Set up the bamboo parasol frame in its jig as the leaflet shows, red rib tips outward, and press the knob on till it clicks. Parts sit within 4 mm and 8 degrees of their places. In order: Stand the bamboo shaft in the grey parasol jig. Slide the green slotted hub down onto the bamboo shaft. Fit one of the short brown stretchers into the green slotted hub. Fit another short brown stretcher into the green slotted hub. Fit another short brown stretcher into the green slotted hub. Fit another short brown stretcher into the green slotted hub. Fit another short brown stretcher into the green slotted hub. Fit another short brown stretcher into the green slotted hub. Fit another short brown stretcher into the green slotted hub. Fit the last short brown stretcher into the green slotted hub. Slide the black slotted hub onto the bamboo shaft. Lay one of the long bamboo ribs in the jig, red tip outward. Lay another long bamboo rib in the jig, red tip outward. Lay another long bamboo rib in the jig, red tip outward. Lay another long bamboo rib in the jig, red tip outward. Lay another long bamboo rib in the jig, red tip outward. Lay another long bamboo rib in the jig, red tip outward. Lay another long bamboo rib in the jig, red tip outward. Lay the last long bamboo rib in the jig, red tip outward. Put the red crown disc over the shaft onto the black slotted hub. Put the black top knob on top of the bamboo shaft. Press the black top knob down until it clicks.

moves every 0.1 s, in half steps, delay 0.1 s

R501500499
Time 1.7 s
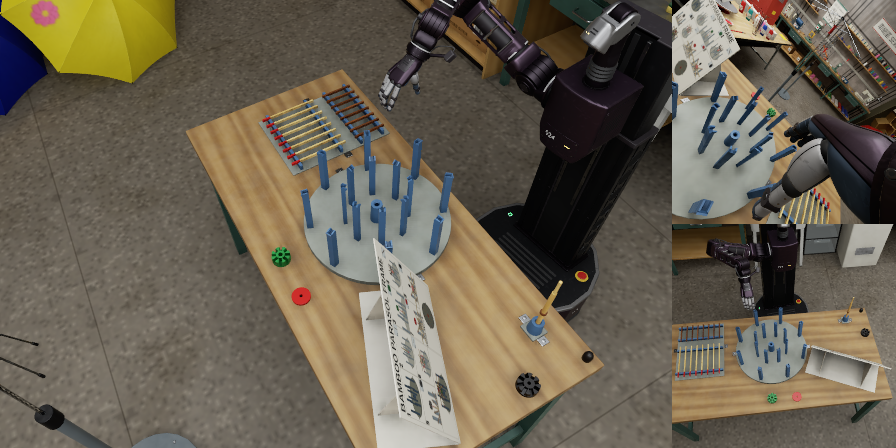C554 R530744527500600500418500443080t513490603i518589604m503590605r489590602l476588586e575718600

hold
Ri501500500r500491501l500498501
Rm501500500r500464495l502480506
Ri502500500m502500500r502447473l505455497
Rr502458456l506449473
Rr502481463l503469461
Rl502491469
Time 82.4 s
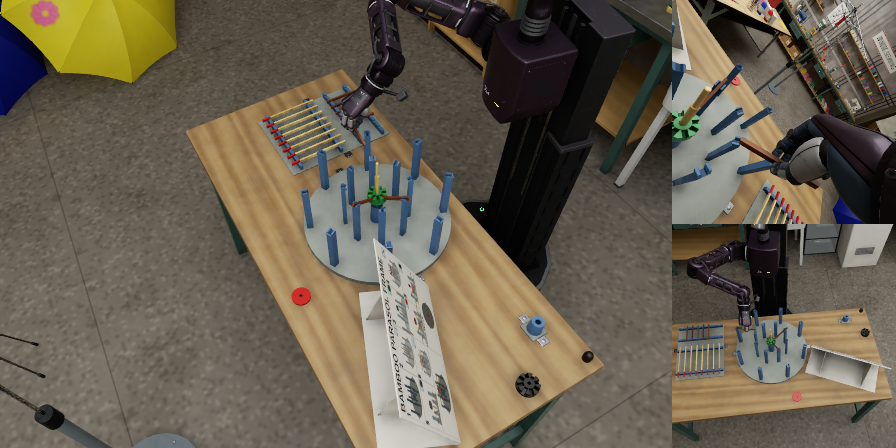C554 R497759517487598514421498439003t513531605i520547605m505546606r492535551l482534546e523702593

R514484418508466506500
R513516431508470506500
R507562459506482503500e483544463
R504594482e477564477
R501602499t499505499i499498500e480564489
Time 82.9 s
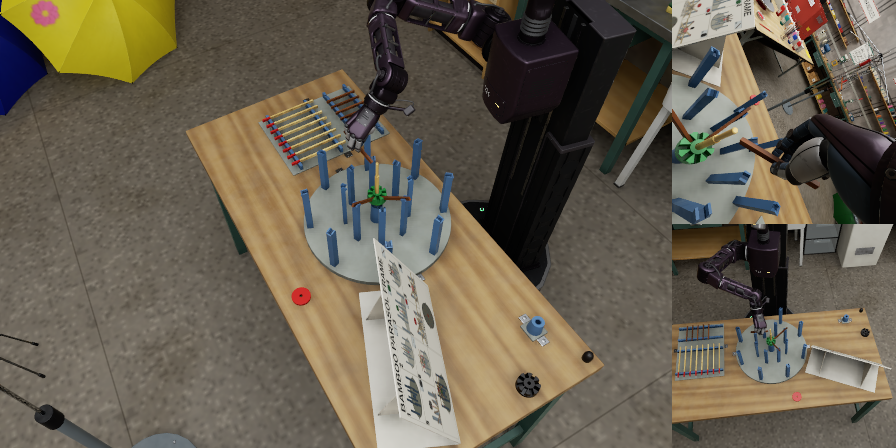C554 R499763501480596517437501422003t513531605i520547605m505546606r492535551l482534546e521702578

R503594503500500500500e486552489
R503576500
R504560499
R504540499
R503522500
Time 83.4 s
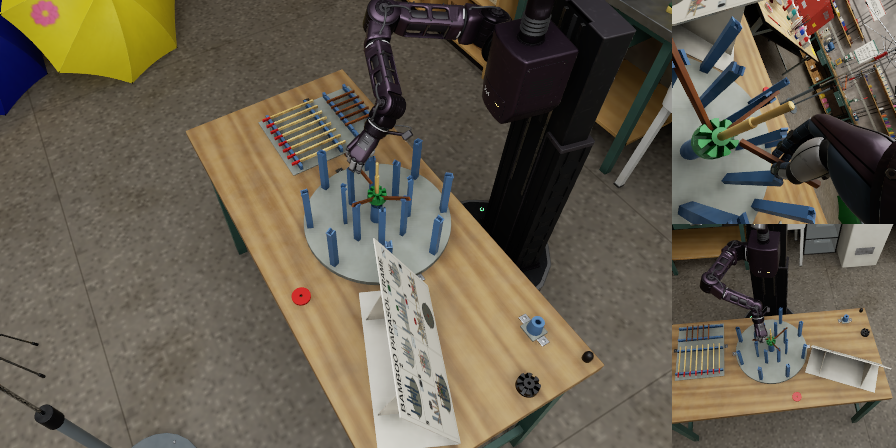C554 R499783501480596517437501422003t512531605i520547606m505546606r492535551l482534546e518715575

R501510499
hold
hold
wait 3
R501502499500498497500
R501504499499498496500
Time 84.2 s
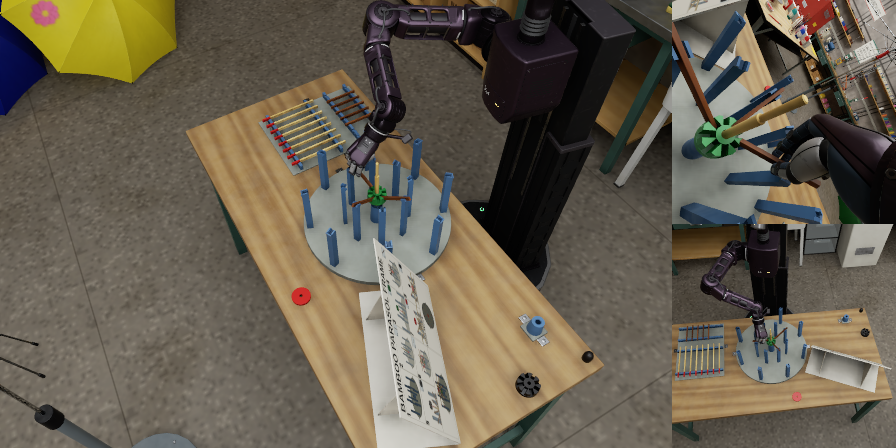C554 R499785501480597517437501422003t512531605i520547606m505546606r492535551l482534546e517718575

R501506499499498496500
R503504500
R503504500
hold
R503500497
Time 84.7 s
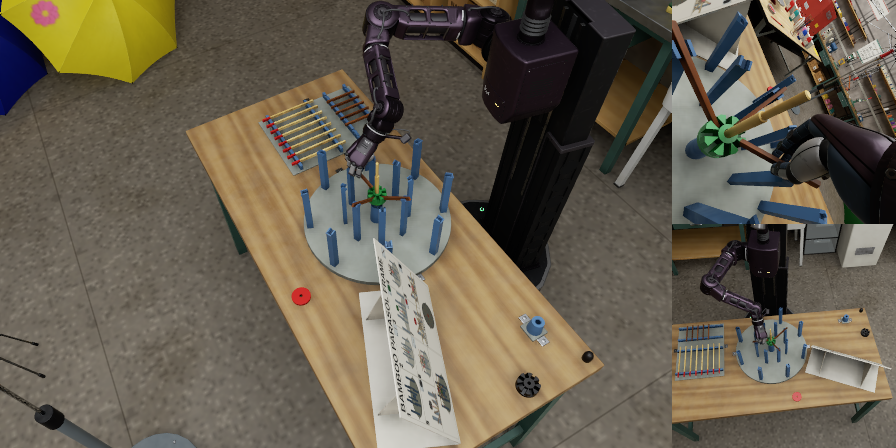C554 R499786501482597516438502421003t512531605i520547606m505546606r492535551l482534546e517719576

Rt501505498m500498499
hold
hold
hold
R501504499
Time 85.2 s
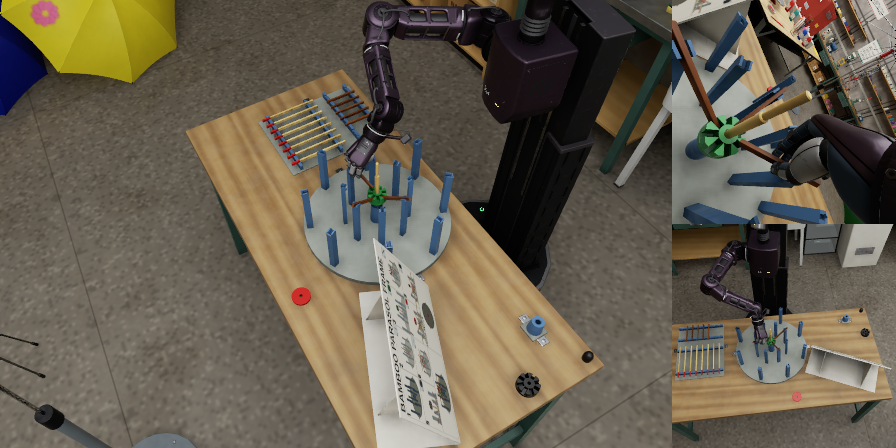C554 R499786501482597516438502421003t513531604i520547606m505547606r492535551l482534546e517719576

R501510499
R503514500
R504514499
R504510499
R503508497
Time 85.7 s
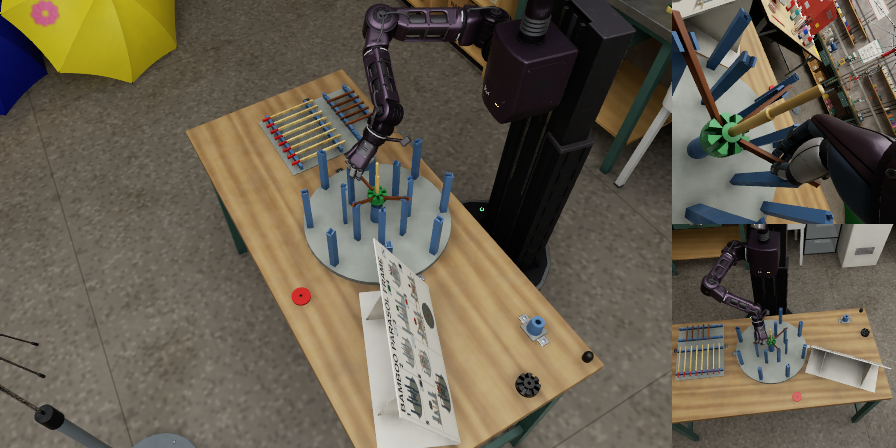C554 R499789501482597516438502421003t513531604i520547606m505547606r492535551l482534546e517721575

R501504499
hold
hold
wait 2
R503502500
R504506499
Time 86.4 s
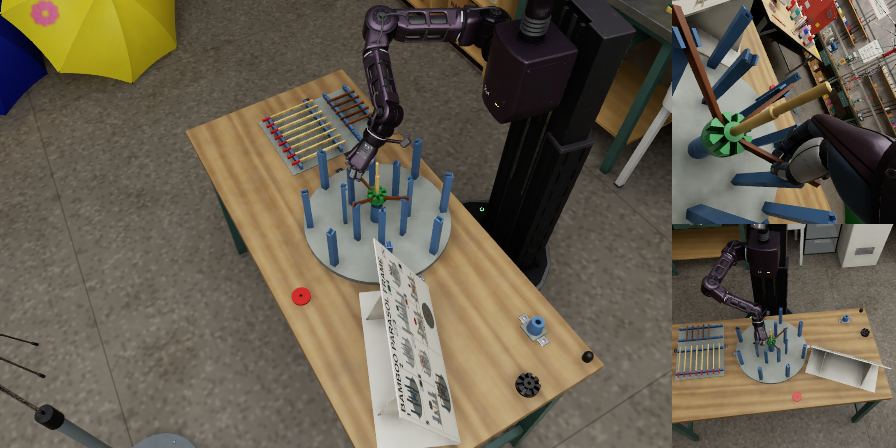C554 R499790501482597516438502421003t513531604i520547606m505547606r492535551l482534546e517721575

R504506499
R503504497t500504499m500498499
R501502499t500501500i500499500m500499500
Rt500499500i500501500m500501500
Rt500497500i500503500m500503500
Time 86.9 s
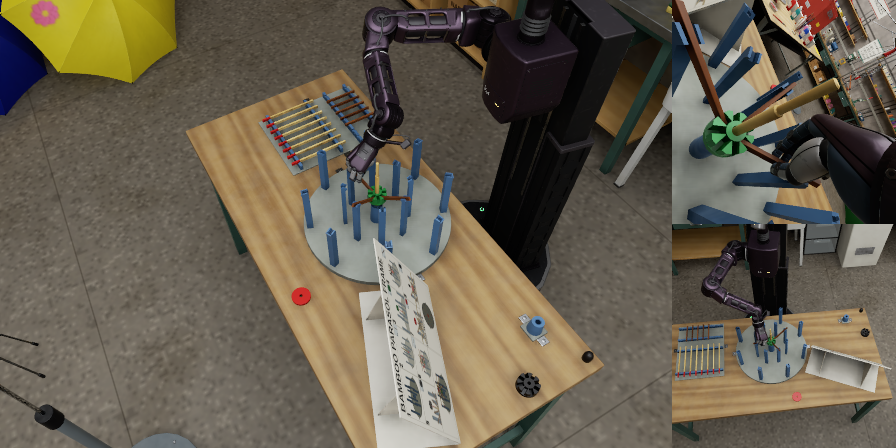C554 R499791501482597516438502421004t512530605i520547606m505547606r492535551l482534546e517722575

Rt500495500i500506500m500505500
Rt500495500i500506500m500506500r500500502l500500501
Rt500497500l500499502
Rt500499500i500501500r499500503l500499502
Rl501499502
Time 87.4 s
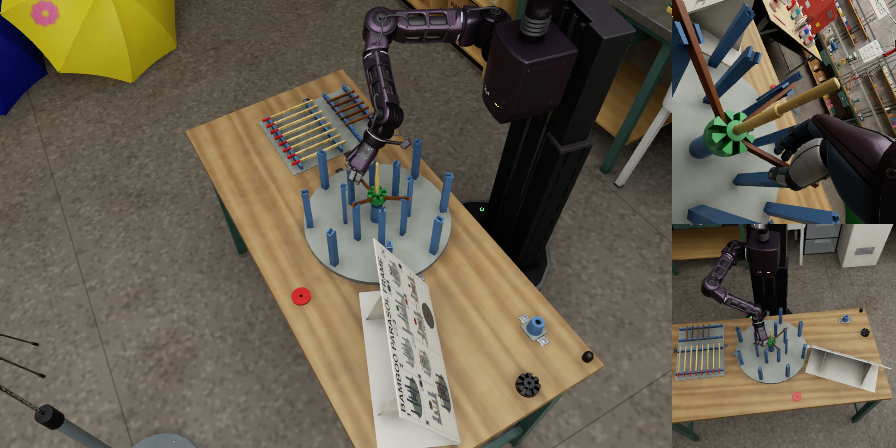C554 R499791501482597516438502421016t512525605i520554606m505554606r492535553l482533548e517722575

Rr500500502l500500501
Rl500500501
Rl500500501
Rr500499501
hold
R501486499
R503464500
R501438507499504499500e506456511
R500422520497510497500
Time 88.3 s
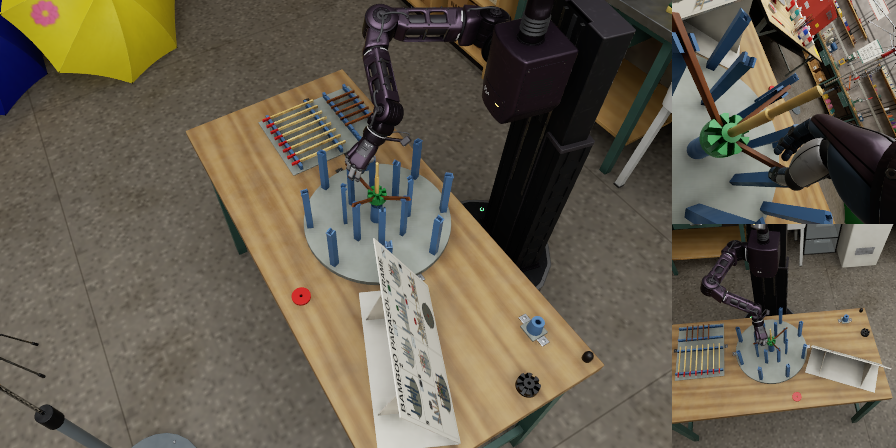C554 R499787501483597516438502421016t512525605i520553606m505554606r492534556l482533550e517721576

R497428540494520497500
R494460565493530496500
R491490579492536494500
R490506583492538494500e507504569
R491512585490538496500e510508569
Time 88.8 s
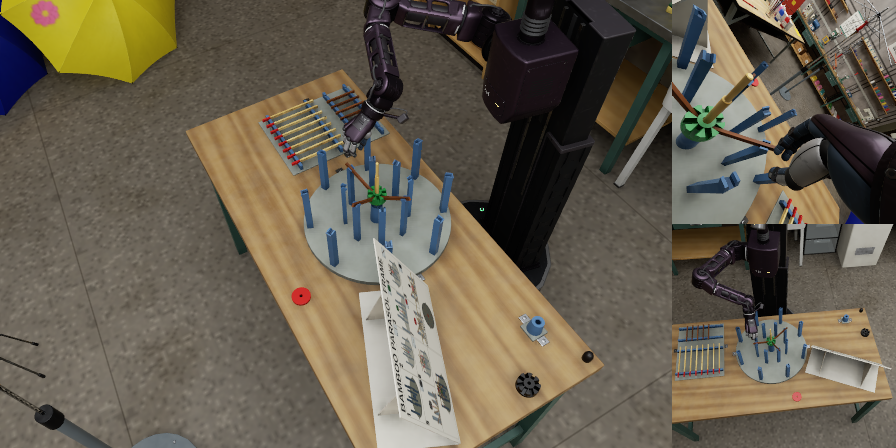C554 R498776515489599513423500437016t512525605i520553606m505554606r492534556l482533550e518713587

R491516585490538496500e513512569
R493518586492540494500
R491520585492540494500
R491522585490540496500
R491526585490538499500
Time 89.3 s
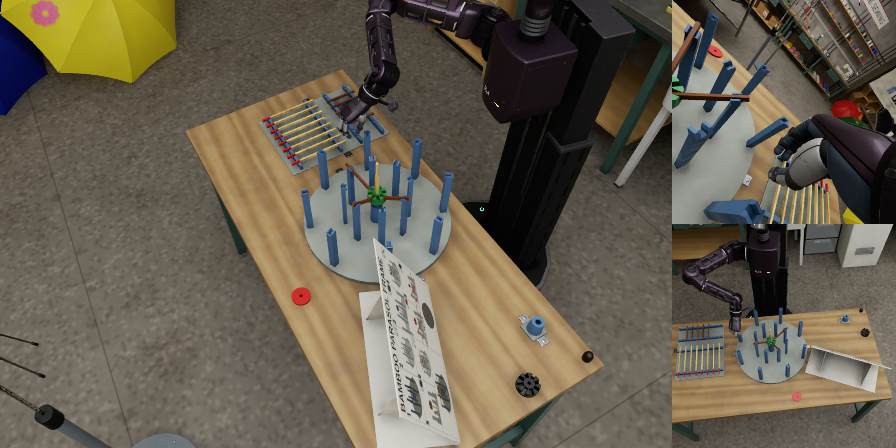C554 R495781536497600507406499466016t512525605i520553606m505554606r492534556l482533550e522717605

R493526586489538500500e530524569
R493528586490538501500e531522562
R493528586490538504500e534524559
R494530585490538504500
R493530586489540506500
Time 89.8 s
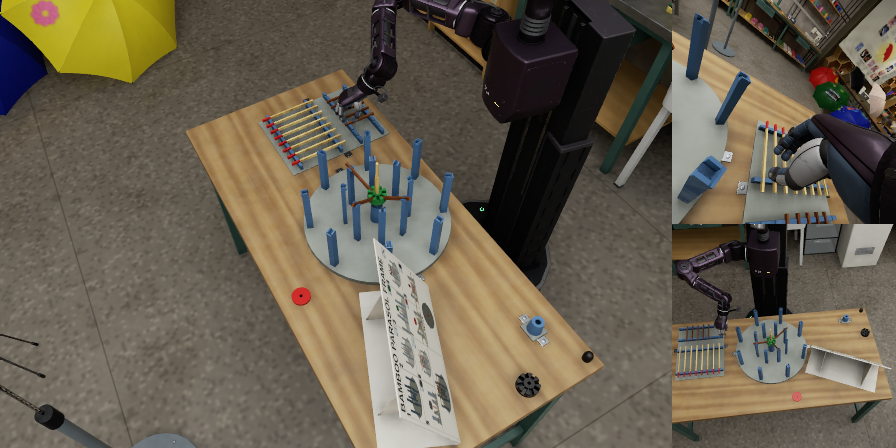C554 R493787557497600498400497498016t512525605i520553606m505554606r492534556l482533550e529723621

R493530586489540506500
R493530583489538506500
R493532583490538504500
R493530583490538504500e541514541
R493530583490538504500e540512534
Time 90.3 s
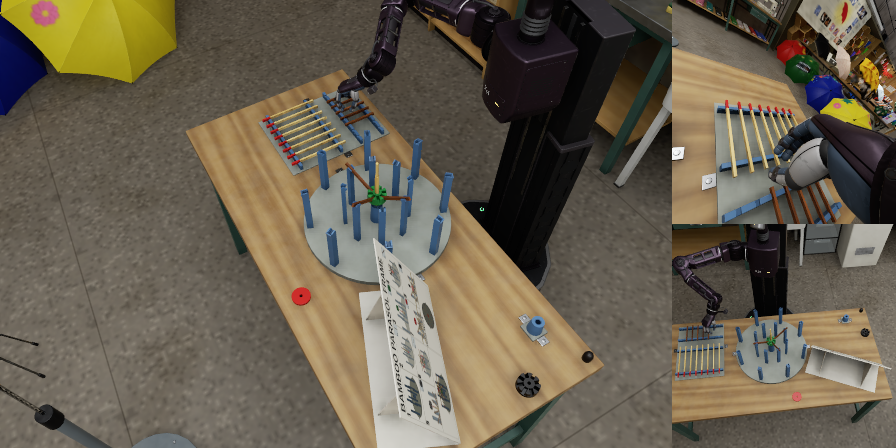C554 R491795579491599490405494532016t512525605i520553606m505554606r492534556l482533550e539730635

R493530586490538507500e541510535
R493530586490538507500
R493530586489538506500
R493530583489538506500
R493530583490538504500
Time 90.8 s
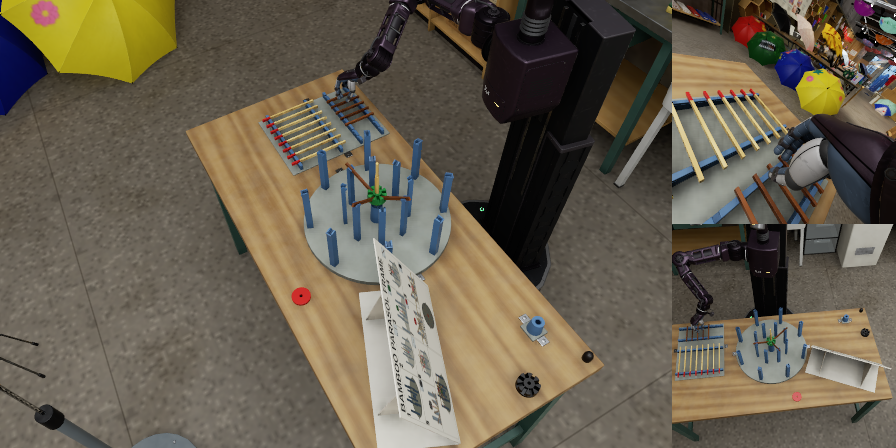C554 R488803600482597484421495561016t512525605i520553606m505554606r492534556l482533550e549733643

R494530582490538504500
R493528578490536504500
R494526571492534506500
R494524559493528504500
R497526548494522503500
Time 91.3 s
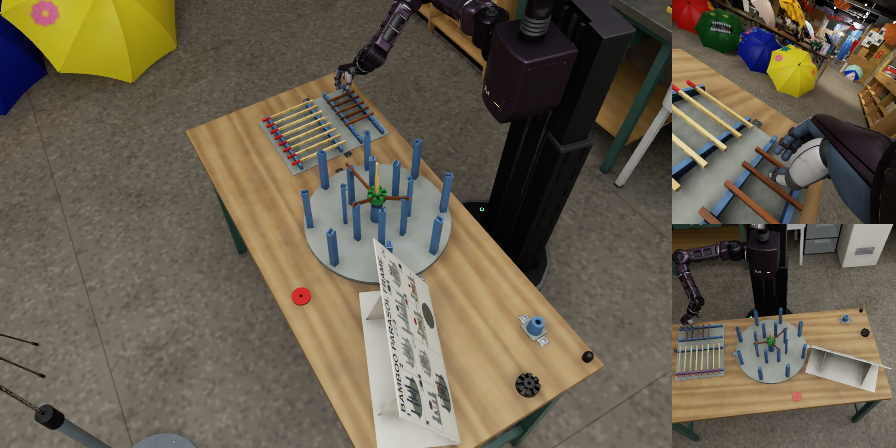C554 R486810620473595483443499582016t512525605i520553606m505554606r492534556l482533550e555735646

R497524531496516501500
R500520514
R500512503
hold
hold
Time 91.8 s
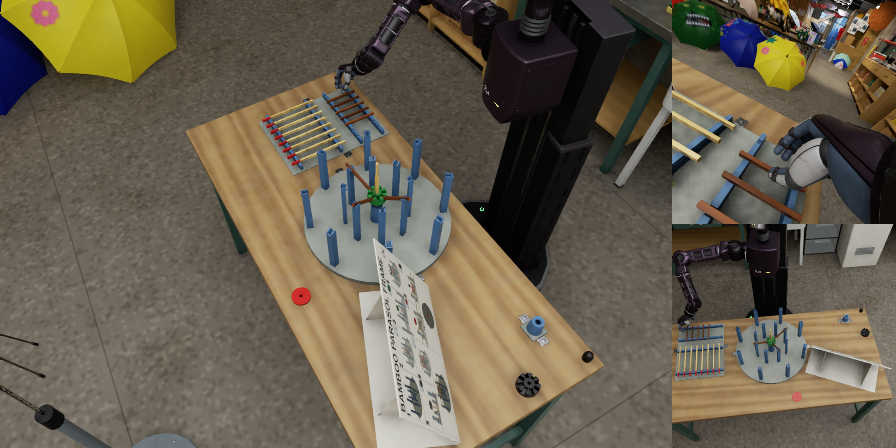C554 R485815626471594483451501587016t512525605i520553606m505554606r492534556l482533550e555736646

R501500499
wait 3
R499514501
R497530503500502500500
R499538501
R500534500
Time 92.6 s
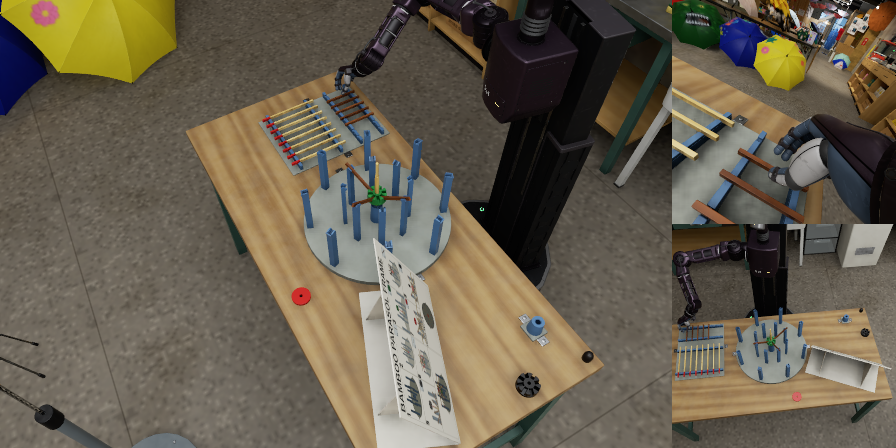C554 R485818626471594483452500587016t512525605i520553606m505554606r492534556l482533550e553737645

R501524499
R501514499
R501506499
hold
hold
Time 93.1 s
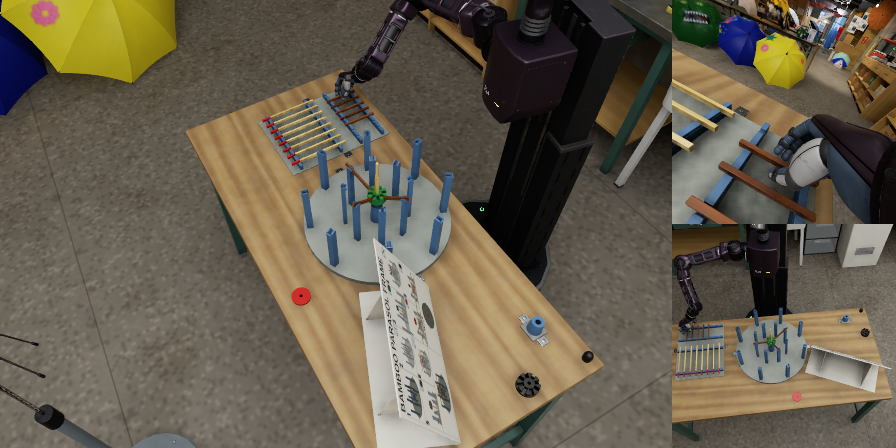C554 R485824626471594483452500588016t512525605i520553606m505554606r492534556l482533550e551740643

Rt500506500i500493500m500494500
hold
Rt500506500i500492499m500493499
Rt500506500i500493499m500493499
Rt500501499i500498499
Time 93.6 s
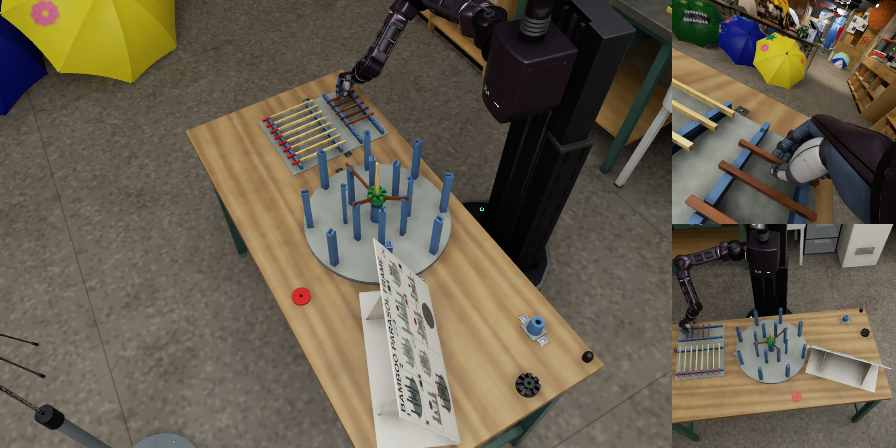C554 R485824626471594483452500588004t512530605i520547606m505548606r492534556l482533550e551740643

Rt501505498i499497499m500498499r500500499
Rt501507497r500500498l500500498
Ri499497499r500500497
Rt500505499
Rr500501498l501501498
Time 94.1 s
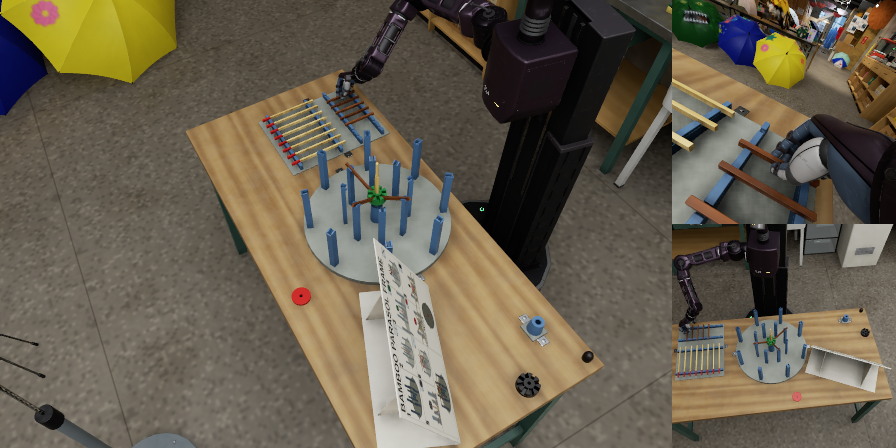C554 R485824626471594483452500588002t513531604i520546606m506546606r492534554l482533548e551740643

hold
hold
R501474499
R501452493501496501500
R501440473503486500500
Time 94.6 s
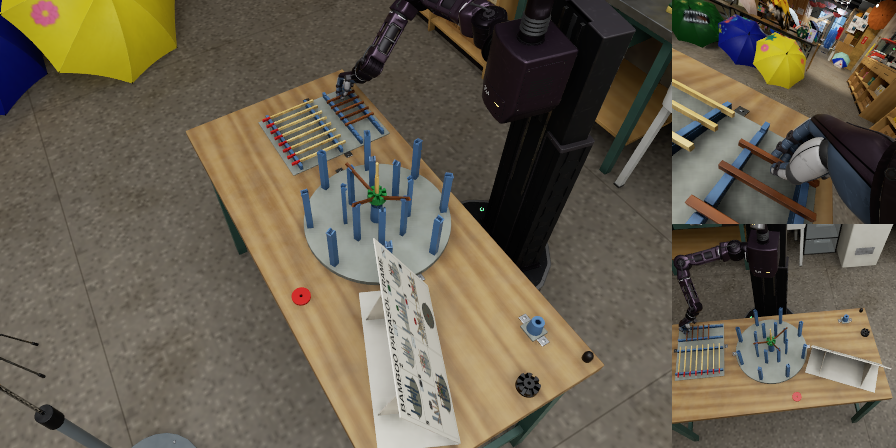C554 R485823626471594483452501588003t512531605i520546606m506546606r492534552l482534546e551739644

R504446451507472499500
R504454436508464497500
R504462431508460497500
R504464428507460496500
R504464428510460496500
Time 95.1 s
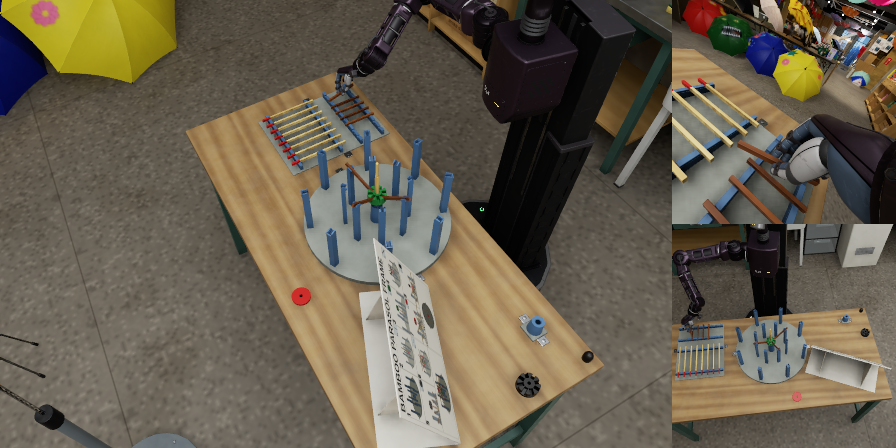C554 R486811615476595482434497575003t512531605i520546606m506547606r492534552l482534546e555736646

R504464428510460496500
R506466429508460497500
R504464428507460496500e483484491
R504464428507460496500
R506464426510458496500
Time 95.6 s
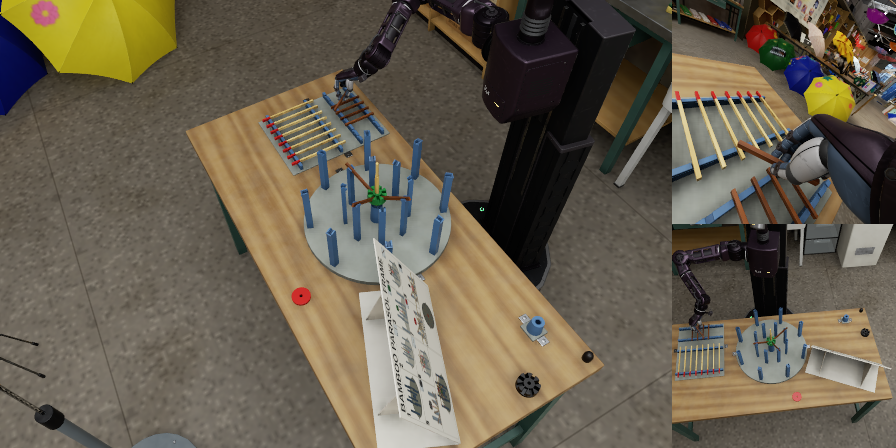C554 R487802598485597483412495548003t512531605i520546606m506547606r492534552l482534546e552734645

R507466428510460496500
R504464428508460497500
R504464428507460496500
R506466426507460496500
R504464428508460497500
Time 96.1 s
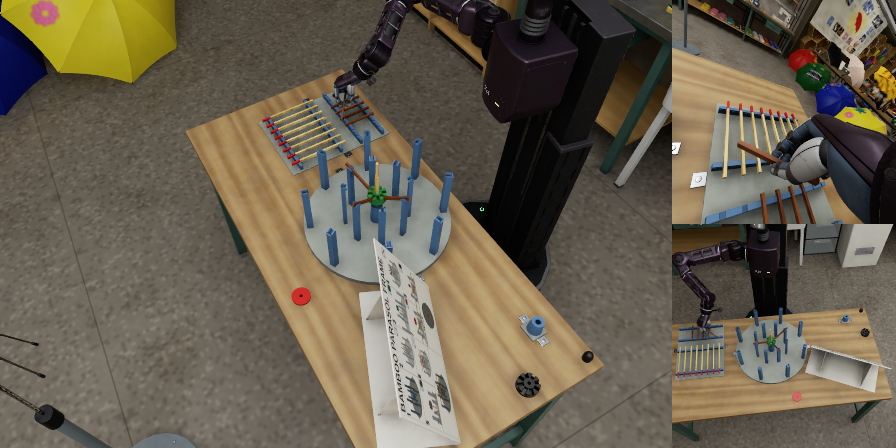C554 R489793580494599487401496514003t512531605i520546606m506547606r492534552l482534546e545731640

R506464426508460497500
R507464428510460496500e466472466
R507464428508460497500e466470463
R507464428508460500500e469472463
R507464428506460503500e472476463
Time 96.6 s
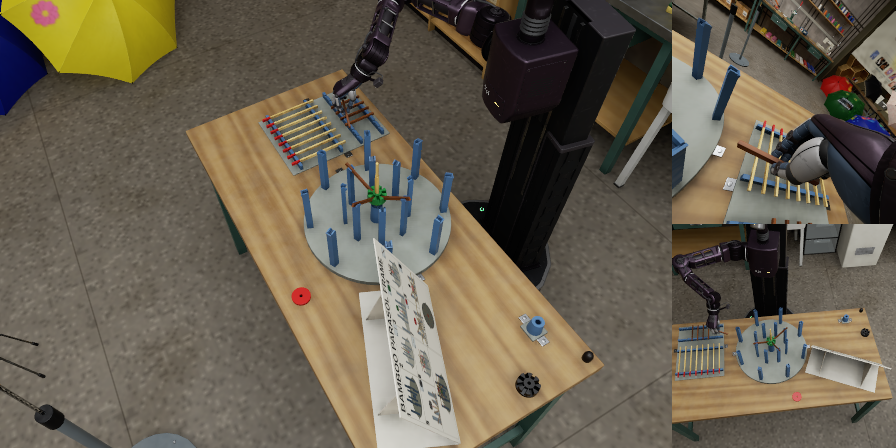C554 R490785563500600494402499479003t512531605i520546606m506547606r492534552l482534546e537725632

R507466428506460506500t502505499r500500499
R507464428504460507500
R507466428506460508500
R510464428506460508500
R510464428506460508500
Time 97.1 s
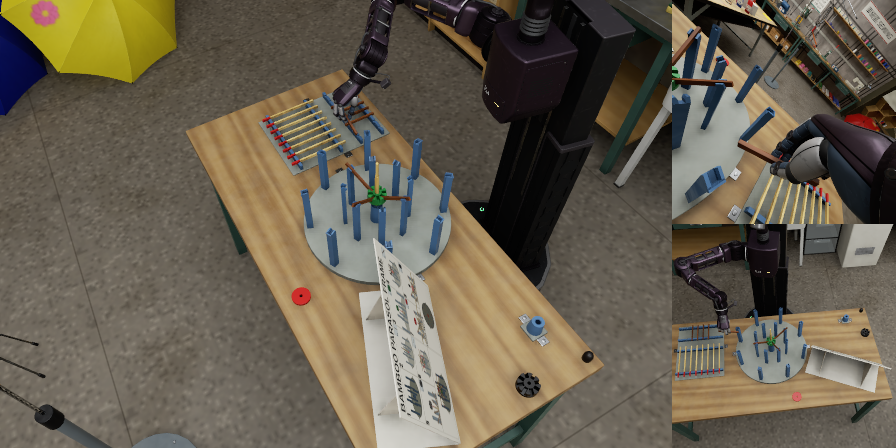C554 R491776545497600499415497447003t513531605i520546606m506547606r492534551l482534546e530720622

R509464429504460507500
R507464428504460507500e482470453
R507464428506460508500
R510464428506460508500
R510466428506460508500
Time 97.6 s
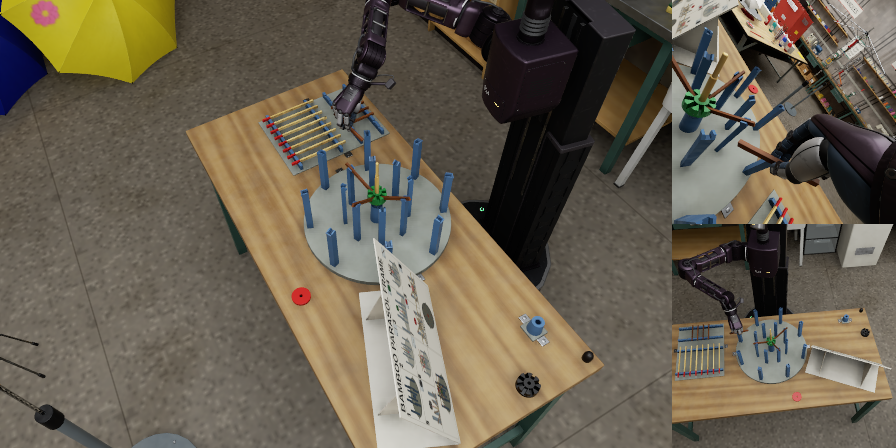C554 R493768528490599502439495421003t513531605i520546606m506547606r492534551l482534546e525713610

R509464429504460507500t500505498
R509464429506460508500
R509464429506460508500
R509466429506460508500
R510466428504460507500e492490441
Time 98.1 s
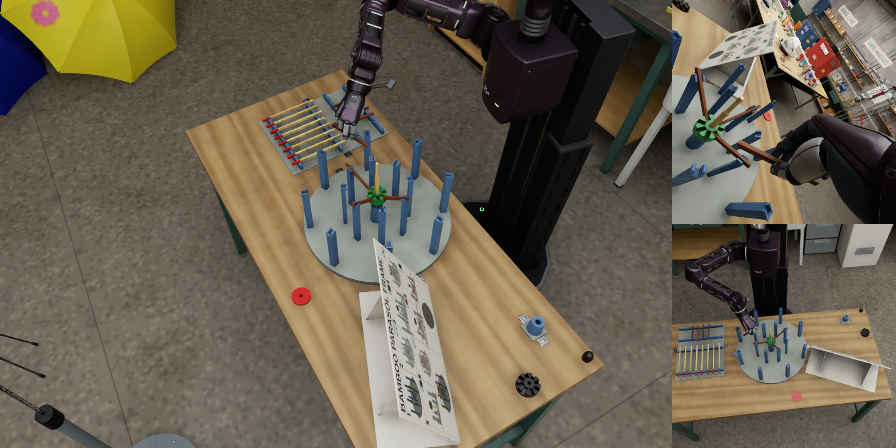C554 R494759510482598502469496405003t512531605i520546606m506547606r492534551l482534546e521709597

R509468429504460507500e493494439
R510472431504460510500e493500436
R510500439503466508500e492516443
R507530451501472507500e492526455
R504570470
